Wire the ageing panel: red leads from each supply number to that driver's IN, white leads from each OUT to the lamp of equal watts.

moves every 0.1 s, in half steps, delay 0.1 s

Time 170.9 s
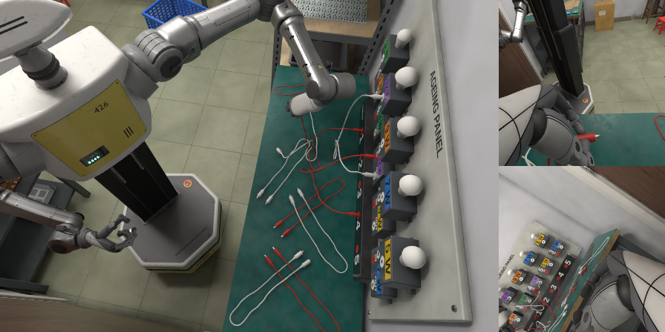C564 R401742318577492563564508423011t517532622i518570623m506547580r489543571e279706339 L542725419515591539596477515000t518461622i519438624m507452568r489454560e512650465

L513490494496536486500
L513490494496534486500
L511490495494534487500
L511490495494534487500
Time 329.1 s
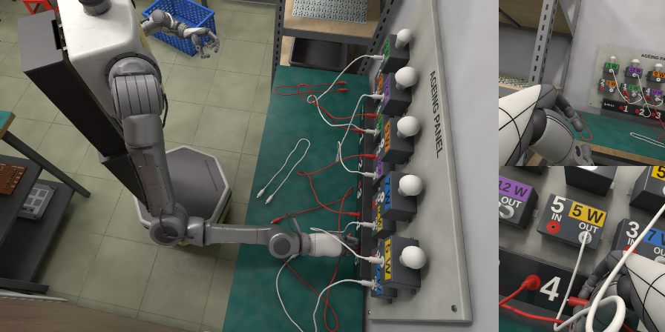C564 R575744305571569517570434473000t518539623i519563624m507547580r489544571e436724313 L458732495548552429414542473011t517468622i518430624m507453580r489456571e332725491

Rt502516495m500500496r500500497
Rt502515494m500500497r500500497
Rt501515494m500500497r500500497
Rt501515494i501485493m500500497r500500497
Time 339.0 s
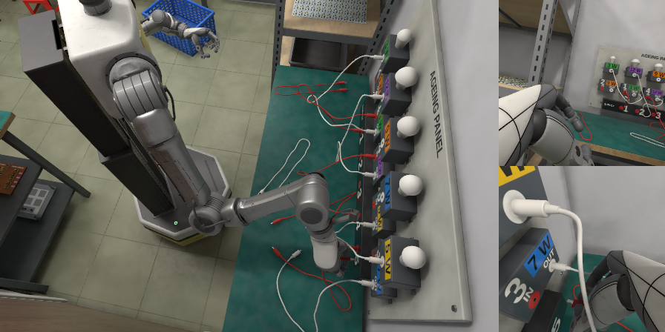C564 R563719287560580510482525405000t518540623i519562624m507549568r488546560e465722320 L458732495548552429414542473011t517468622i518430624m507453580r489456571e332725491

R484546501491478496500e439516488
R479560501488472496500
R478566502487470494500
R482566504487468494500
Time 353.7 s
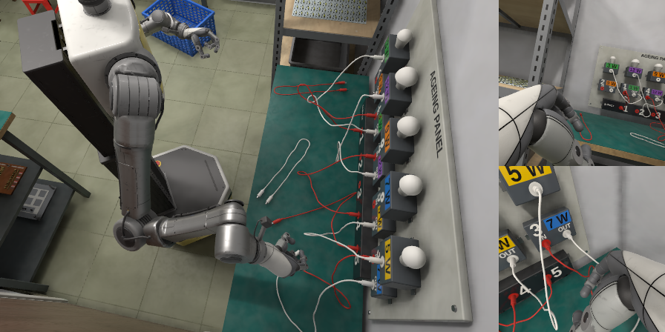C564 R530719295544570556564519425011t517531622i518570624m507547580r489543571e413717307 L458732495548552429414542473011t517468622i518430624m507453580r489456571e332725491

R499522498499464494500
R499522498499464494500
R499522498499464494500
R497522499498464497500
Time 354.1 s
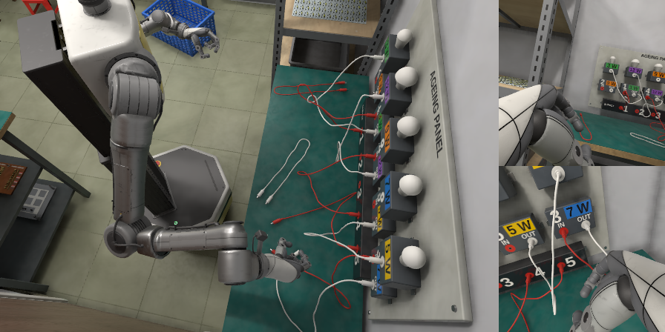C564 R530724295530569566583515446011t517531622i518570624m507547580r489543571e412712301 L458732495548552429414543473011t517468622i518430624m507453580r489456571e332725491

R497522499498462497500
R498522501499462494500
R498520501499464494500
R498520501498464497500
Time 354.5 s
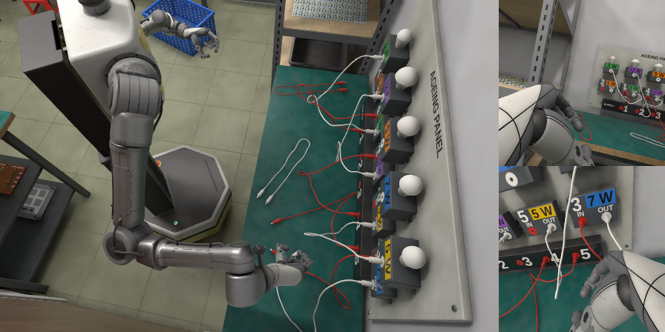C564 R529729295513569571595511471011t517531622i518570624m507547580r489543571e416707296 L458732495548552429414543473011t517468622i518430624m507453580r489456571e332725491

R498520501498464497500
R499520503497464495500
R499520503497464495500
R497520502497464495500
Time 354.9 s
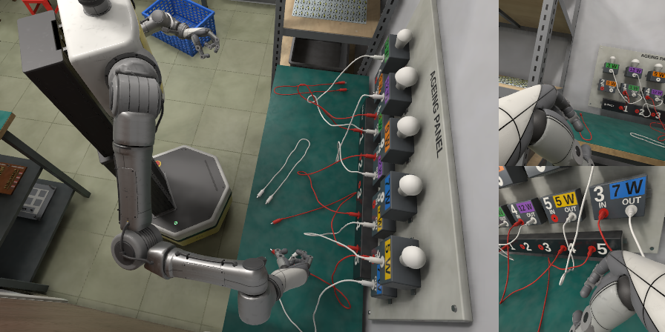C564 R528734295498570571600508495011t517531622i518570624m507547580r489543571e422705293 L458732495548552429414543473011t517468622i518430624m507453580r489456571e332725491

R498520504498462497500
R498522504498462497500
R499520503499464494500
R499520503497464495500
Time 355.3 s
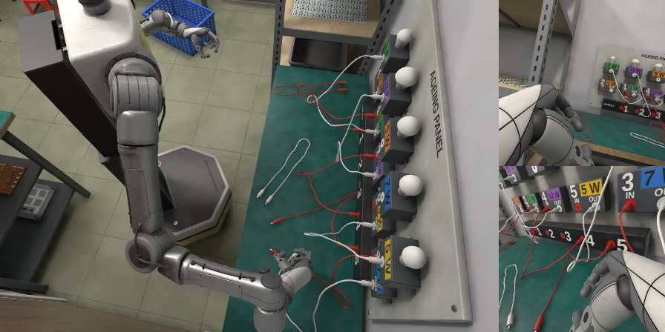C564 R527739295481571568597504523011t517531622i518570624m507547580r489543571e433703291 L458732495548552429414542473011t517468622i518430624m507453580r489456571e332725491

R498520504498464497500
R497522502498464497500
R497528499497464495500
R496540490497468495500
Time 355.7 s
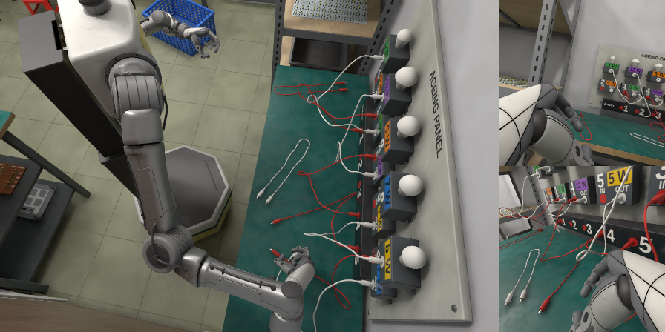C564 R526746295464573558586501551011t517531622i518570624m507547580r489543571e448700291 L458732495548552429414542473011t517468622i518430624m507453580r489456571e332725491

R496548482498474497500
R494544483499482498500
R496532486497490499500
hold
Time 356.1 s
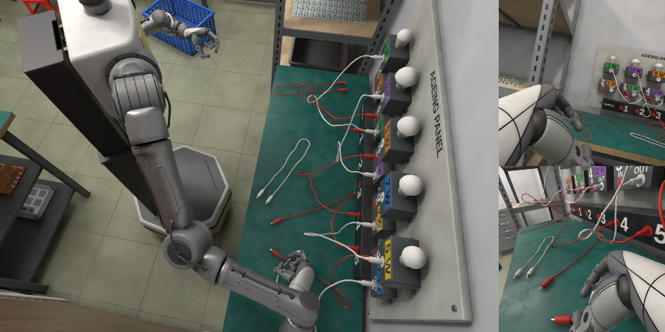C564 R525754291458574553578499563011t517531622i518570624m507547580r489543571e457699293 L458732495548552429414542473011t517468622i518430624m507453580r489456571e332725491

R497502499
hold
hold
R494502509500502500500
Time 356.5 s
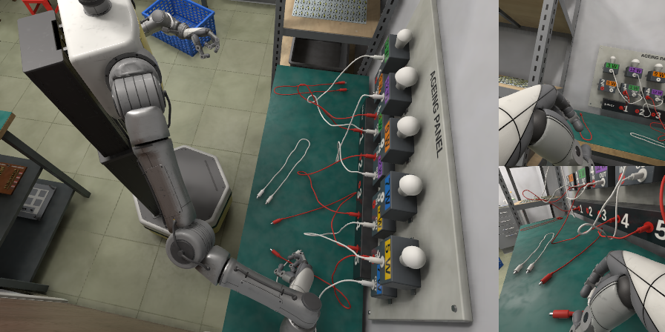C564 R525756291458574552577500563011t517531622i518570624m507547580r489543571e459699293 L458732495548552429414542473011t517468622i518430624m507453580r489456571e332725491

R488508515500506500500
R478514525500510500500
R471520532500512500500
R471522530500512500500
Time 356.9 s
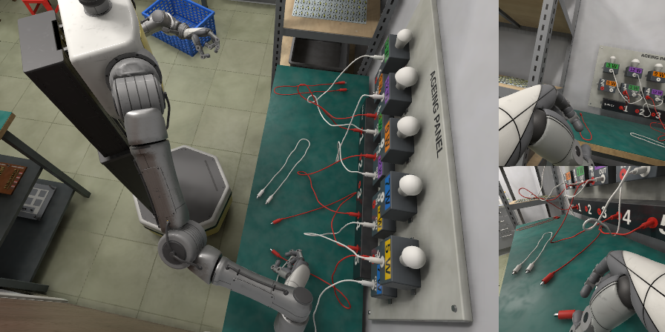C564 R522759295460574554580501559011t517531622i518570624m507547580r489543571e453702294 L458732495548552429414542473011t517468622i518430624m507453580r489456571e332725491

R479522523502510499500
R490524514502506499500
R497524507
R499518503
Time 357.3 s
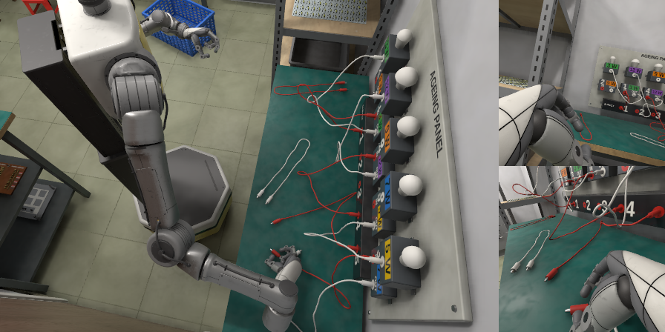C564 R519765299464574556584500554011t517531622i518570624m507547580r489543571e445708296 L458732495548552429414542473011t517468622i518430624m507453580r489456571e332725491

R498510501
hold
Rr501501501
hold
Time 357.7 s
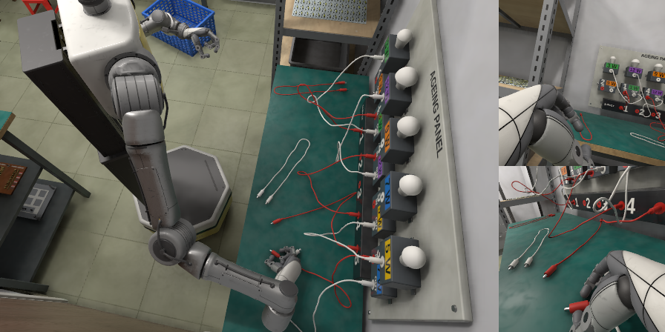C564 R519766299464575556584499554011t517531622i518570624m507547580r489543571e445708297 L458732495548552429414542473011t517468622i518430624m507453580r489456571e332725491

Rt500501500i500498500
Rt501504500i501495500r500500501
hold
Rt501504500i501495500
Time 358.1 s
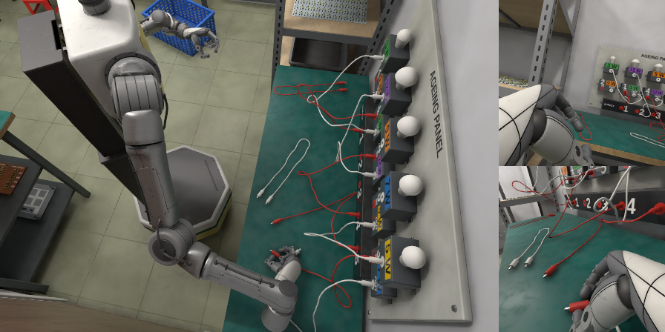C564 R519766299464575556584499554008t517533622i519568624m507547580r489543571e445708297 L458732495548552429414543473011t517468622i518430624m507453580r489456571e332725491

Rt501504500i500495500
Rt501504500i500495500
Rt501504500i500495500
Rt500507498i501492496m500500499r500501500
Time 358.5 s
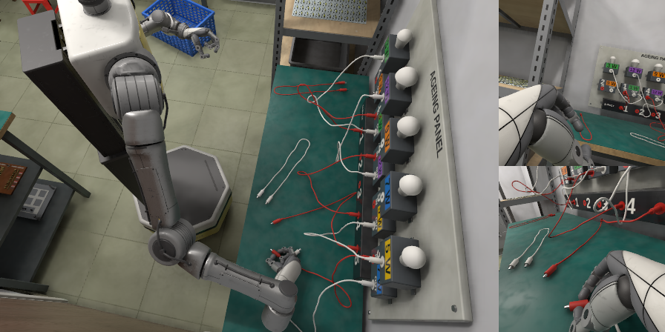C564 R519766299464575556584499554002t517537622i519563625m507547580r489543571e445708297 L458732495548552429414543473011t517468622i518430624m507453580r489456571e332725491

Rt502521491i504478487m500500497r500501497
Rt504534482i507468476m500500496r500500497
Rt505536479i508467474r500500497
Rt505536479m500500497r500500497
